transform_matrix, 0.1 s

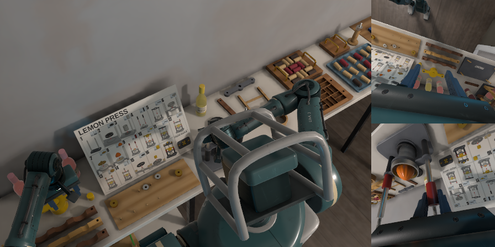R 446 -177 223, 65 -18 -74, 27 96 0, 23. L 401 362 334, 0 0 -100, -9 100 0, 62. Base. Camera -161 288 1321, 50 -30 -81, -53 -85 -1
right matrix: -0.710 0.270 0.650 0.446 0.197 0.963 -0.184 -0.177 -0.676 -0.003 -0.737 0.223; gripper: 0.023
left matrix: -0.996 -0.085 0.001 0.401 -0.085 0.996 0.003 0.362 -0.001 0.003 -1.000 0.334; gripper: 0.062
base: 0.000 0.000 0.000

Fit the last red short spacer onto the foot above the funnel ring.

right matrix: -0.711 0.268 0.650 0.446 0.196 0.964 -0.182 -0.176 -0.675 -0.002 -0.737 0.189; gripper: 0.012
